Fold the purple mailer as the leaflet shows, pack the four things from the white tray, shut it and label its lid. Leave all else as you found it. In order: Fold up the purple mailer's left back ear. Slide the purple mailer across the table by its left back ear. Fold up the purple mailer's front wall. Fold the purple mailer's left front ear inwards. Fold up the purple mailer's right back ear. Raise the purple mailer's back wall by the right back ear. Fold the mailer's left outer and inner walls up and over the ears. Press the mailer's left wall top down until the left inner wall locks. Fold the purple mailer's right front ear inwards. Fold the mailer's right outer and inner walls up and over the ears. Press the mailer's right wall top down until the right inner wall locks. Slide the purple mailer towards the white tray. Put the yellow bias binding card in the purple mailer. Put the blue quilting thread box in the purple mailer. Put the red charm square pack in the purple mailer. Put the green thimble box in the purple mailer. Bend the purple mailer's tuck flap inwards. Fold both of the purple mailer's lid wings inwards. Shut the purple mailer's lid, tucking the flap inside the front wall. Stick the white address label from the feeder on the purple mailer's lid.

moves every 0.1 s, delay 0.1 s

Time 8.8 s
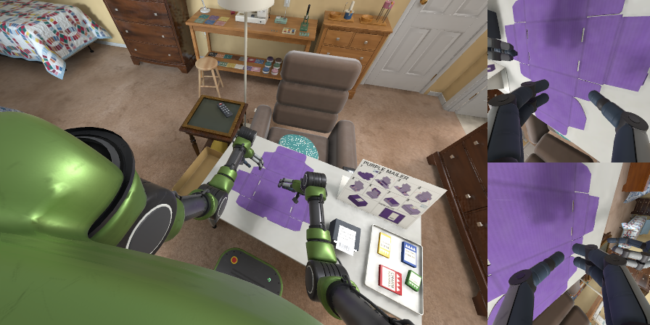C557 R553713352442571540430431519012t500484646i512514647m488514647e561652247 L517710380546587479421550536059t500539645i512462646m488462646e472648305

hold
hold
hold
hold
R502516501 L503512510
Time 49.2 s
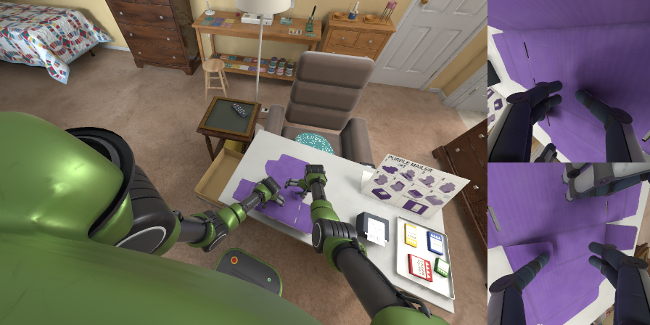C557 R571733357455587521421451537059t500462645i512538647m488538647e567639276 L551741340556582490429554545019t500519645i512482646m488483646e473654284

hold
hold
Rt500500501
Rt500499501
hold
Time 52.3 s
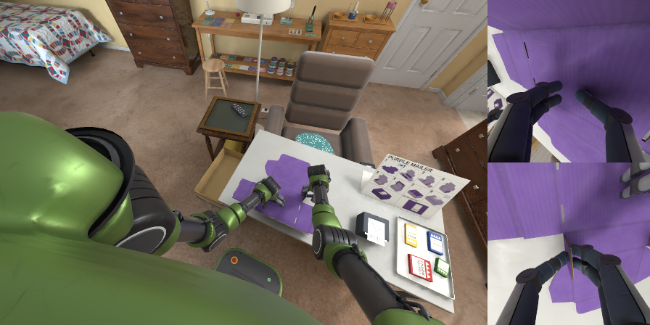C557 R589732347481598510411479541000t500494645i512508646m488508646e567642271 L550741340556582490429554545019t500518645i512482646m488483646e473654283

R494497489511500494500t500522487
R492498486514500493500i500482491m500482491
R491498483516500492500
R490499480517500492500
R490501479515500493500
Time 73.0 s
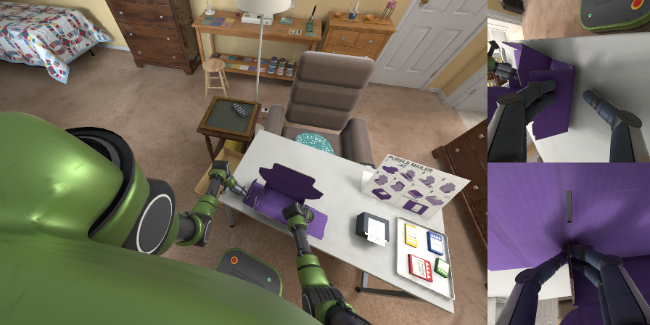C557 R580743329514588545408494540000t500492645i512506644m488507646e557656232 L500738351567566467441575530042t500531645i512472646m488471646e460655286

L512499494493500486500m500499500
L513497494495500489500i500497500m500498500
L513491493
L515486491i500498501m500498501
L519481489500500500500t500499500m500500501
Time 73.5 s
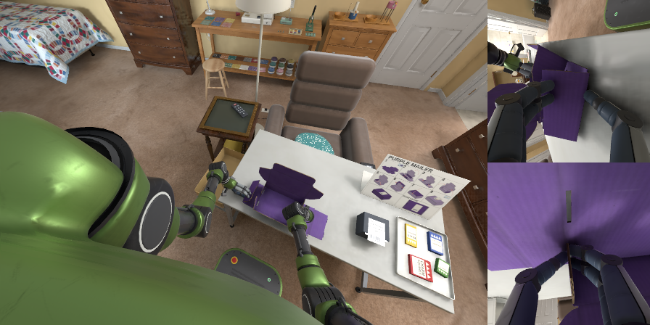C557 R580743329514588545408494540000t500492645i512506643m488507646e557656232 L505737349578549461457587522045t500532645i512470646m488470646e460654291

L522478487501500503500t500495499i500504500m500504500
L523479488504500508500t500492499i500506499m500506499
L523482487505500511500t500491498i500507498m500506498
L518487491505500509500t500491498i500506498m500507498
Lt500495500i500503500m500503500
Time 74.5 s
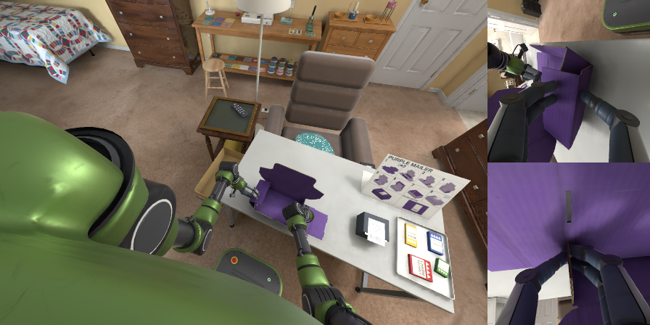C557 R580743329514588545408494540000t500492645i512506643m488507646e557656232 L515728343573559464448581527034t500527645i512476646m488476646e461656279

Lm500498500
hold
hold
hold
L503499496503500508500
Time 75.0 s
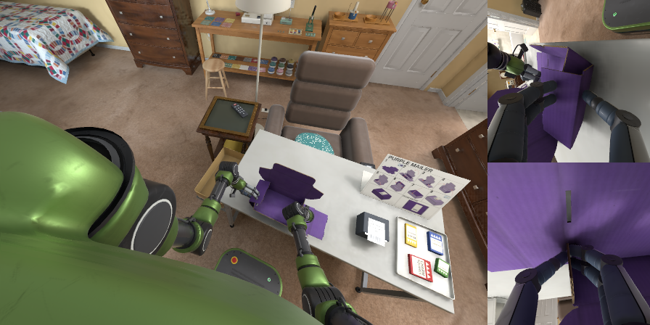C557 R580743329514588545408494540000t500492645i512506643m488507646e557656232 L515728343573559464448581527038t500529645i512474646m488474646e461656279

L505498492507499514500t500499500
L505497488508494518500t500501500i500499500m500499500
L503497485508488518500t500503500i500497500m500498500
L499498483507479517500t500504500i500496500m500497500
L497499481505470516500t500506500i500494500m500493500
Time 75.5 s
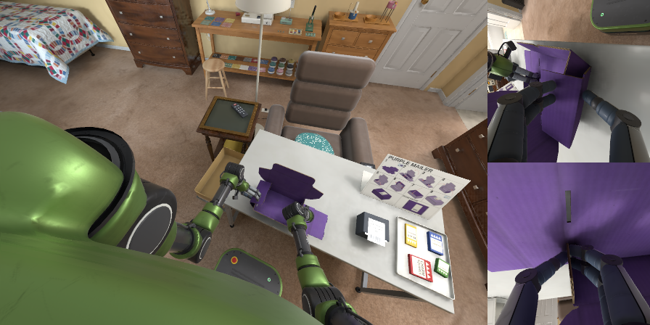C557 R580743329514588545408494540000t500492645i512506643m488507646e557656232 L516728341563572473434569529040t500530645i512473646m488473646e460656274

L496499480503463512500t500510500i500487500m500486500
L498499480501458508500i500487500m500489500
L500499481500455504500i500488500m500493500
L502500482500453502500i500492500m500498500
L504500482500453500500i500496501
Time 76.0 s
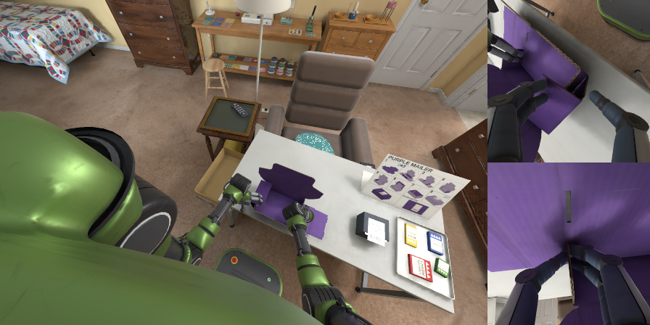C557 R580743329514588545408494540000t500492645i512506643m488507646e557656233 L515727334556583505418556493064t500540645i512458646m488460646e453656261

L506501483500453500500i500500501
L509501485500454499500i500504500
L510501488499457499500i500505500
L511500496499467500500i500505500m500502500
L511500504499478500500
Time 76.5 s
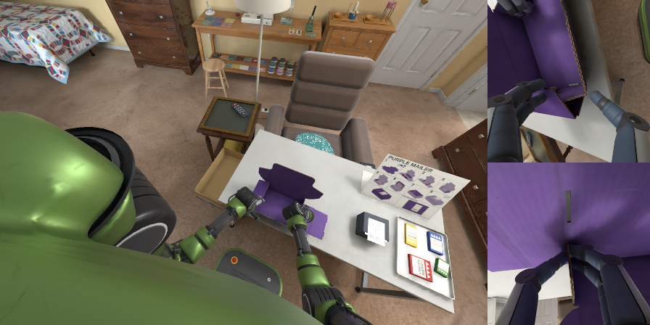C557 R580743329514588545408494540000t500492645i512506644m488507646e557656233 L518727329542582538438557446066t500541645i512457646m488459646e446655257

L511501510499488500500
L510501513m500502501
L509502514499498500500
L508502513498499501500
L508503509496500503500t500498500
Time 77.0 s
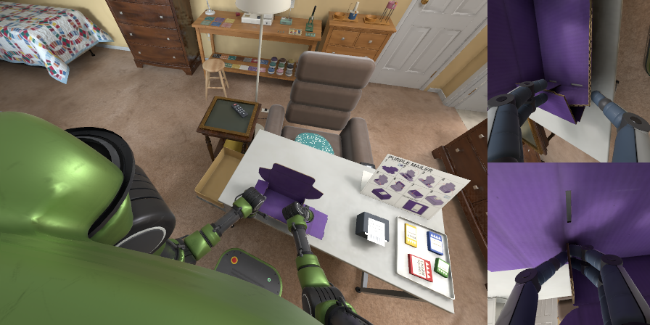C557 R580743329514588545408494540000t500492645i512506644m488507646e557656233 L521728332533583545450556434065t500542645i512460647m488461647e449656261

L507504505493500506500
L507504504490500508500
L507504503487500510500m500499500
L506503502486500510500
L506503502487500510500
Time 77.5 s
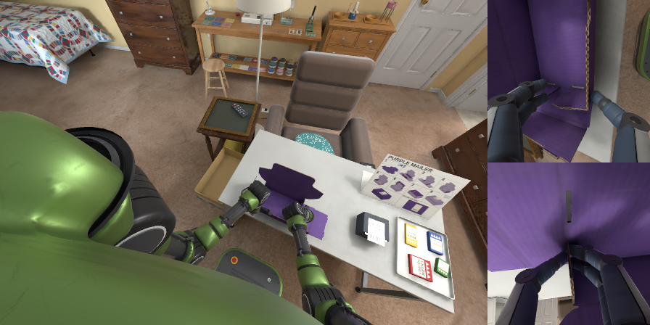C557 R580743329514588545408494540000t500492645i512506644m488507646e557656233 L524729334526589537447545428064t500542645i512460647m488461647e457656268

L504504502489500508500
L503504502491500507500t500498501
L498503496494502505500
L493501490497505503500
L488501487498513501500
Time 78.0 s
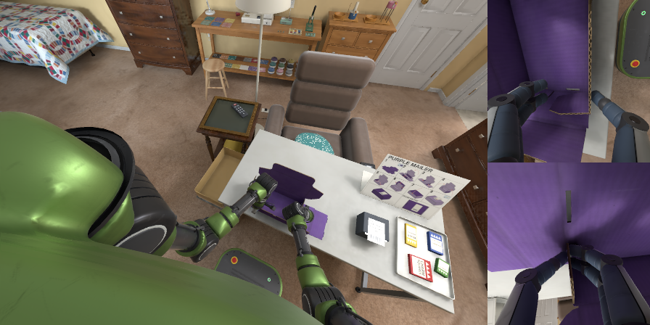C557 R580743329514588545408494540000t500492645i512506643m488507646e557656232 L525731335516596523442528423064t500541646i512460647m488461647e465656277

L484501487499522500500
L483501492500531500500t500501499
L483501497500538500500
L485502504501542500500
L488502510501545499500
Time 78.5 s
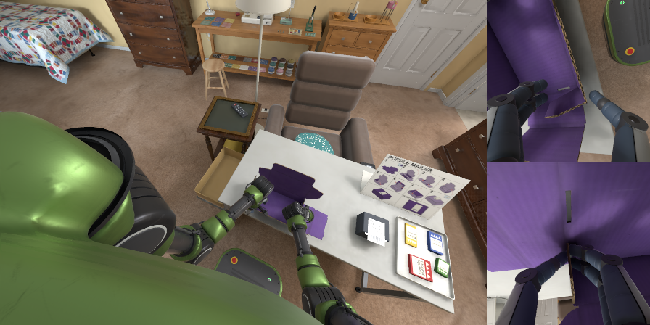C557 R580743329514588545408494540000t500492645i512506644m488507646e557656233 L520731331522596516421527444063t500540646i512460647m488461647e461656273

L492502514501546498500
L495501516501544498500
L497501512501533499500
hold
hold
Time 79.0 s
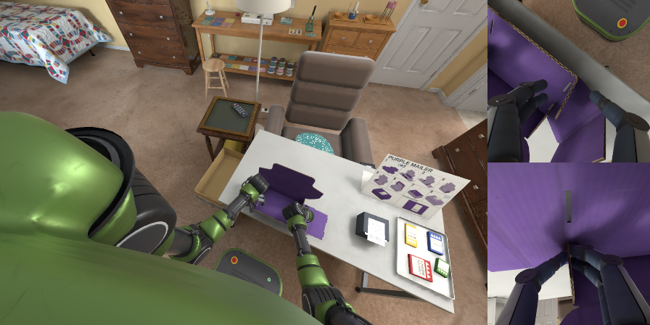C557 R580743329514588545408494540000t500492645i512506643m488507646e557656232 L517732335529596501404529498063t500541645i512460647m488461647e461656272

hold
L501500500
hold
L499494498t500492500i500508500m500505499
L497482494t500490500i500510500
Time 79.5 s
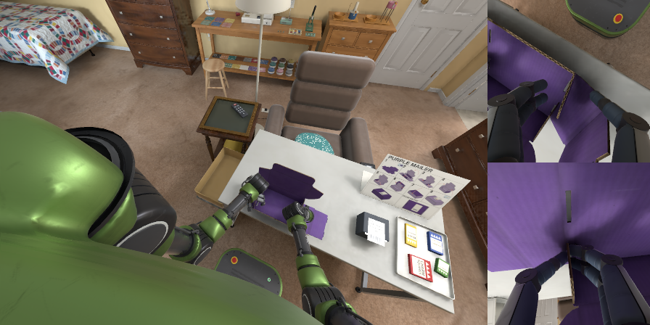C557 R580743329514588545408494540000t500492645i512506643m488507646e557656233 L516732336529596499404529505063t500541645i512460647m488461647e461656273

L490470494500501497500t500495500i500505500m500505500
L482460497499503493500t500495500i500505500m500505500
L472461508498507486500m500505500
L464469521497511479500t500499500i500501500m500501500
L460484533495516473500t500495499i500504499m500504499
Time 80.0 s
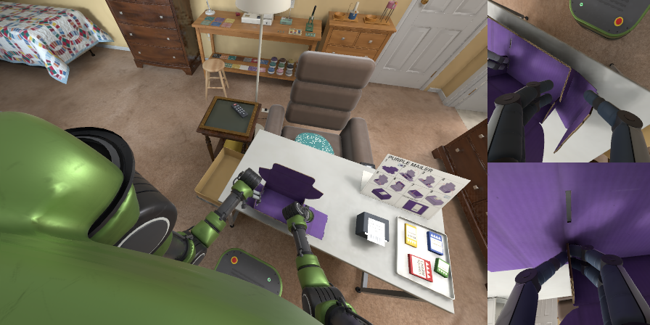C557 R580743329514588545408494540000t500492645i512506644m488507646e557656233 L510720336538592497408538508045t500531645i512469647m488468646e456656267

L457499541494520470500t500499500i500501500m500502500
L459514542493522469500t500496500i500503500m500503500
L465527539492521470500t500502501i500500501m500501501
L478534529492518472500
L496537515493513477500t500502500i500499500
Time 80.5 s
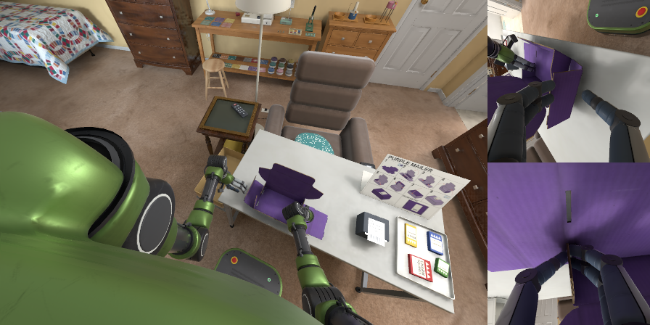C557 R580743329514588545408494540000t500492645i512506644m488507646e557656233 L497721349566571475433570523040t500529645i512471647m488471646e459656275

L513534502494508482500
L525528491495504487500
L531519485496501491500
L531511483
L528504484
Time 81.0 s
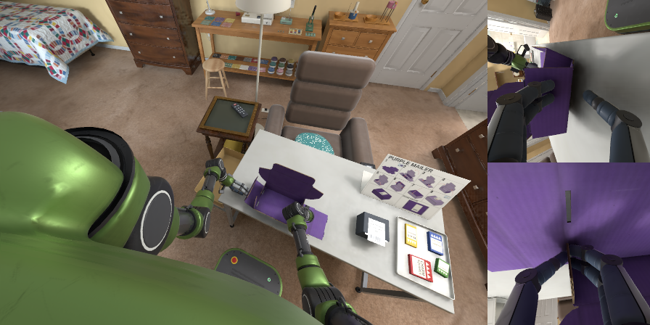C557 R580743329514588545408494540000t500492645i512506643m488507646e557656232 L503733350578548461457588522043t500530645i512471647m488471647e460654290

L524499487
L520496489501500501500
L517496491502500503500m500500499
L515496492503500505500
L513496492504500508500
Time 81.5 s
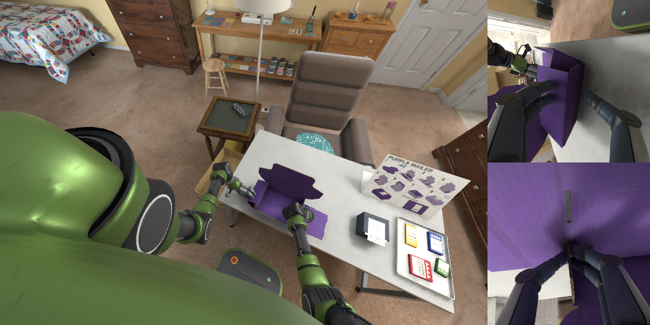C557 R580743329514588545408494540000t500492645i512506643m488507646e557656232 L511733346578549461457587522043t500530645i512470647m488470647e461655286

L513495493505500511500
L513496493507500513500
L512497494507500515500i500501500
L511498494508500515500m500501501
L509499495508500515500i500502500
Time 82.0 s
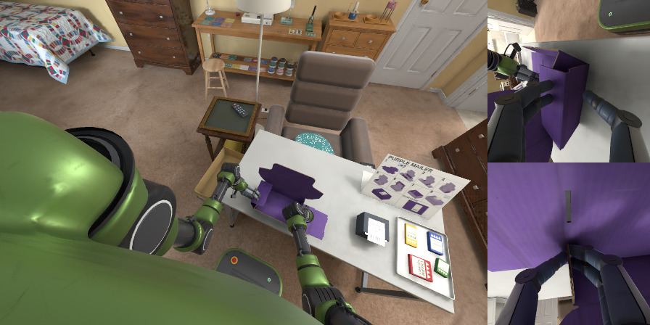C557 R580743329514588545408494540000t500492645i512506643m488507646e557656233 L516731343569563465444577529044t500530645i512469646m488470646e461656280

L508500495507500515500
L507501496506499512500i500503500
Li500504500m500503500
Lm500504500
L501503499501500502500i500505500
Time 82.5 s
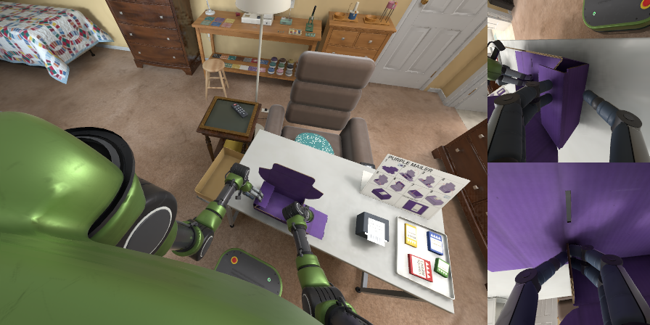C557 R580743329514588546408494540000t500492645i512506644m488507646e557656233 L518731342559576472433565534045t500530645i512468647m488468647e461656277

Li500506500m500505500
hold
Li500507499m500506499
L499502499501498504500t500509500i500497499m500496499
L498502499503496508500t500511500i500494499m500493499
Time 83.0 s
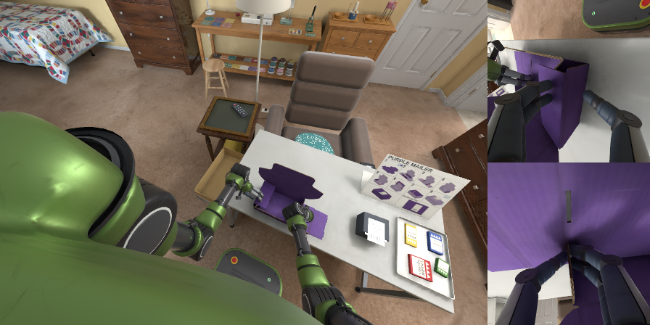C557 R580743329514588546408494540000t500492645i512506644m488507646e557656233 L519731342558576472432565535045t500531645i512468647m488468647e462656277

L497501497505491512500t500509500i500493500m500492500
L496500496506486514500i500494500m500493500
L495499493505479515500i500495500m500495500
L495498490504472516500
L498498487503465515500i500498501
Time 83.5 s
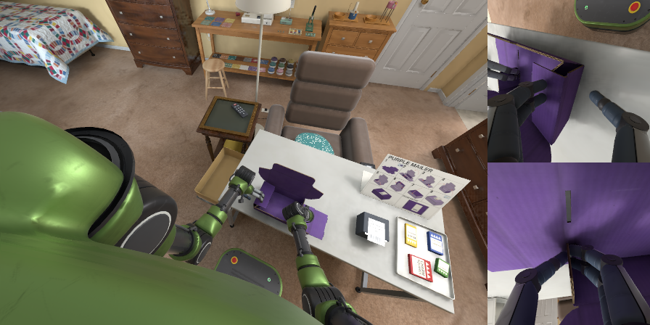C557 R580743329514588545408494540000t500492645i512506643m488507646e557656233 L517731341549586486418551525065t500541645i512459646m488458646e460656273

L500498484501459512500
L504499483500456508500i500501501
L506500483499454505500m500503501
L509501484499453503500i500503500m500504501
L511502485499452501500m500505501
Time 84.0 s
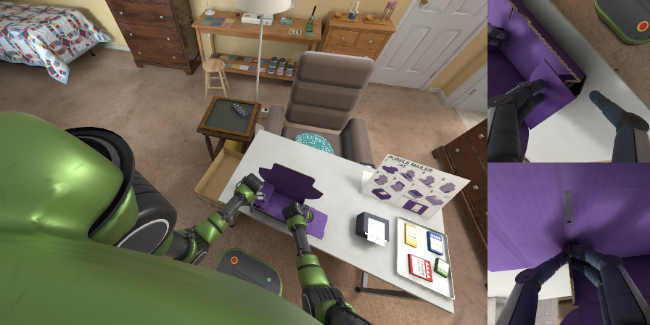C557 R580743329514588546408494540000t500492645i512506644m488507646e557656233 L518730336539591512412540475067t500541645i512457647m488455646e458657269

L512502487499453501500i500503500m500506500
L513503489499455501500m500507500
L510503491498464501500m500507500
L506503495498477501500m500508500
Lm500509500
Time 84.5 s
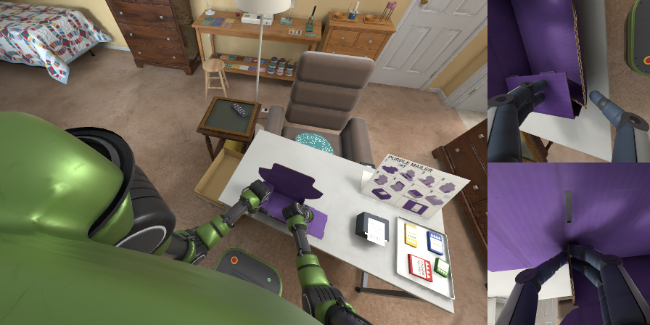C557 R580743329514588546408494540000t500492645i512507644m488507646e557656233 L523730332526591532441541431065t500541645i512460646m488456647e457657268

L500504499
Lm500510500
Li500502501m500511500
Lt500496500i500505501m500508500
L500503500t500495500i500505500m500513500
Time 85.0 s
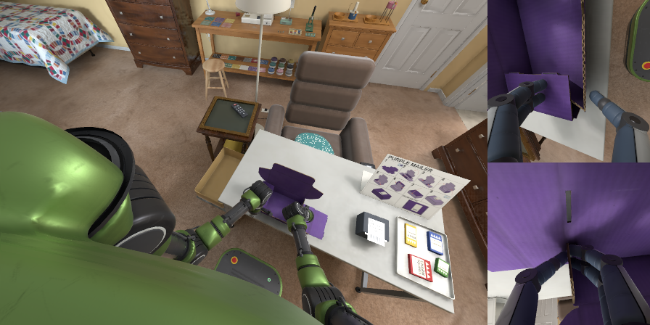C557 R580743329514588546408494540000t500492645i512506644m488507646e557656233 L523730331524591533445541427065t500541645i512460646m488456647e457657269

L500502502t500495500i500505500m500512500
L501500503t500495500i500505500
L502499504t500496500i500505500
L502498504t500499500i500505500
L502497503t500501500i500505500m500505500
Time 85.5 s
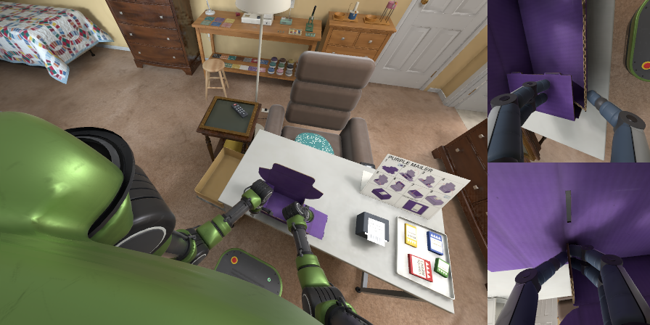C557 R580743329514588545408494540000t500492645i512506644m488507646e557656233 L524729332523592533445540427055t500535646i512465647m488461647e458656269

Lt500501500m500505500
L501498501t500495499i500503499m500503499
L501499501500500500500t500485497i500509498m500510498
Lt500476494i500516496m500516496
Li500514497
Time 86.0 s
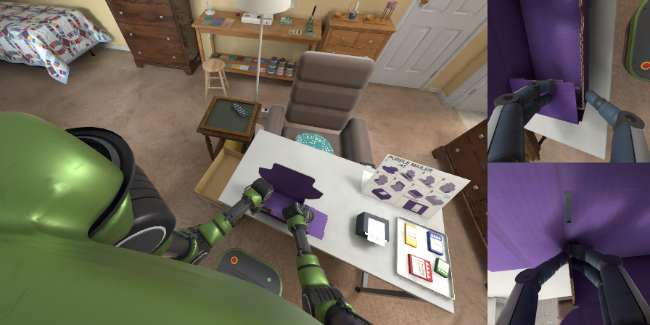C557 R580743329514588545408494540000t500492645i512506644m488507646e557656233 L524728333523592532445539426042t500530644i512472646m488470646e459656270

Lt500487497i500511498m500510498
Lt500496501i500504501m500503501
Lt500502502i500499502m500498502
L500499497t500503502i500497502m500496502
L498497492t500509502i500490502m500491502
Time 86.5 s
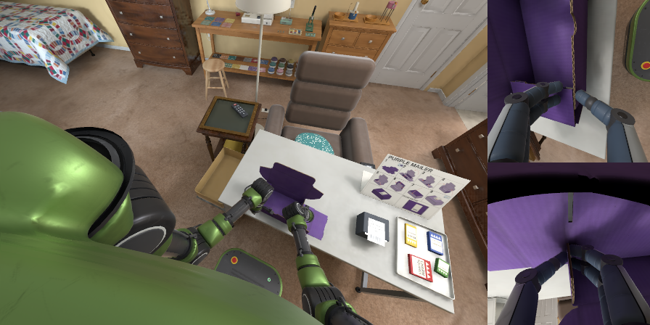C557 R580743329514588546408494540000t500492645i512507644m488507646e557656233 L524728333523592532445539426020t500519643i512482645m488480645e459656270

L496491489500502500500t500516502i500484502m500486502
L496483489499506501500t500517501i500483501m500485501
L494473494499513501500m500487500
L488467498499523501500i500494500m500491500
L486470501499524501500m500494500
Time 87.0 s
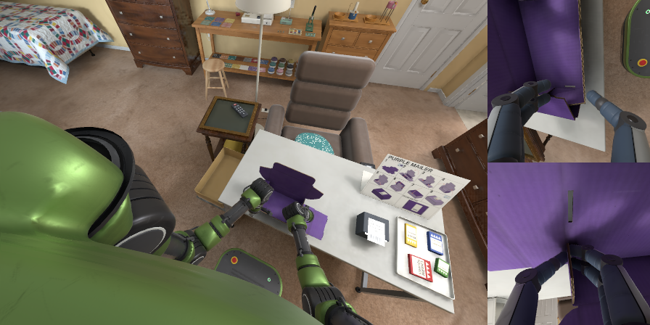C557 R580743329514588546408494540000t500492645i512507644m488507646e557656233 L522722329525592529439539431056t500537645i512464647m488463647e456656268

L489480501499518501500m500499500
L494490501m500502500
Lm500503500
hold
hold
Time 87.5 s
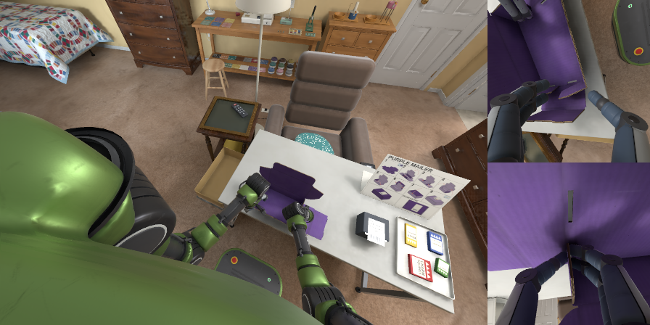C557 R580743329514588545408494540000t500492645i512507644m488507646e557656233 L519716330530593523426537444058t500538645i512463647m488462647e455656266

L492498505501508498500
L483497511502516497500
L476497515503522495500
L474497517503524495500
L474499518504525493500
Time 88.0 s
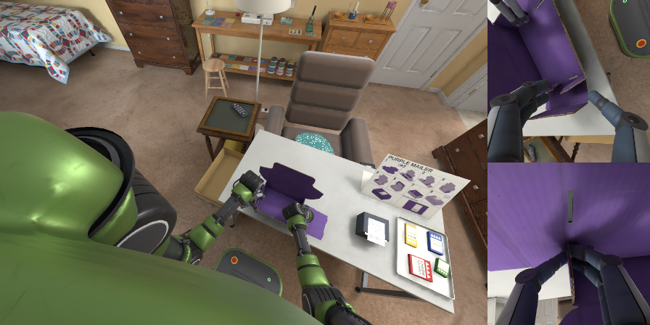C557 R580743329514588546408494540000t500492645i512507644m488507646e557656233 L514715333537591519419542458058t500538645i512463647m488463647e453656264

L474500518504525492500
L474502518503525491500
L475504519503525490500
L477506519502524489500
L480508518502524488500
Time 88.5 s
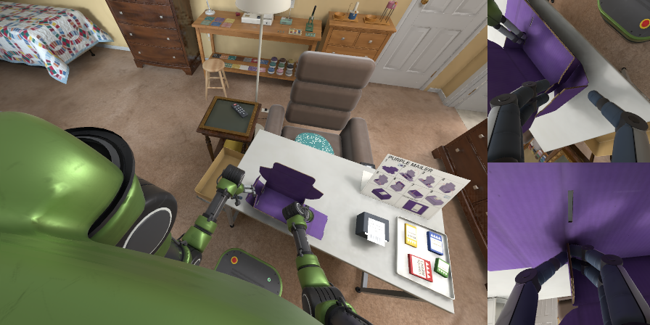C557 R580743329514588546408494540000t500492645i512507644m488507646e557656233 L504715340553585506416553489058t500538645i512463647m488463647e453656260

L481510518501523487500
L482512518500524486500
L485520520497528482500
L488527521495531478500
L497531515494528477500
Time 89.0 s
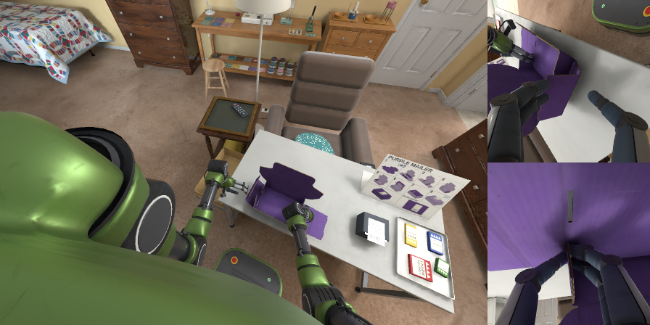C557 R580743329514588546408494540000t500492645i512507644m488507646e557656233 L498721347568571484430570515058t500538645i512463647m488463647e457656267

L507531507494522479500
L517526496494513483500
L524520489495507487500
L529513484496502492500
L532506482
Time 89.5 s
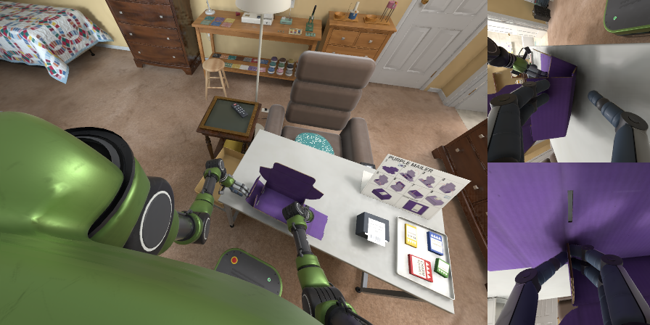C557 R580743329514588545408494540000t500492645i512507644m488507646e557656232 L503731347578549460456587523058t500538645i512463647m488463647e459655286

L532500483500500501500
L529496485502500503500
L524495487503500505500
L519496489503500505500
L515497491503500505500
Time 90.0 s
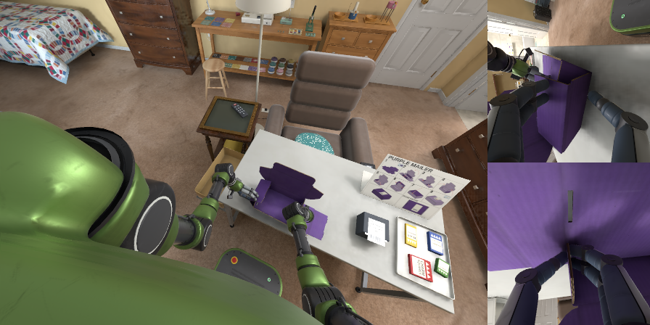C557 R580743329514588545408494540000t500492645i512507644m488507646e557656232 L514731342577551461455586524058t500538645i512463647m488463647e461656282

L513499493503500505500
L511501494503499505500
L508504496503500505500
L505503497502500504500
Li500501499
